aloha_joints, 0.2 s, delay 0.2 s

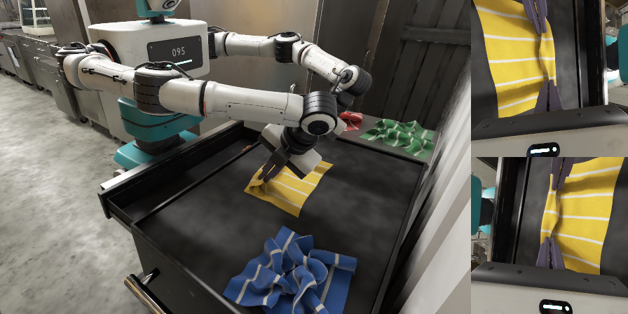R joints 91 3 -99 33 -58 105 -58, 507 -63 984, -48 18 -86, 87 4 -48, 3. L joints 93 12 -102 46 -53 100 -50, 499 81 984, -46 -23 -86, -87 -4 48, 2. Torso joints 402. Base. Camera 780 -538 1382, -52 67 -53, 79 61 0
[1.618, 0.205, -1.784, 0.796, -0.930, 1.740, -0.879, 0.02, 1.581, 0.057, -1.729, 0.574, -1.009, 1.839, -1.011, 0.02, 0.402, 0.000, 0.000, 0.000]

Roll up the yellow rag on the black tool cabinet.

[1.622, 0.193, -1.783, 0.769, -0.937, 1.744, -0.894, 0.13, 1.584, 0.027, -1.732, 0.507, -1.016, 1.855, -1.044, 0.13, 0.402, 0.000, 0.000, 0.000]
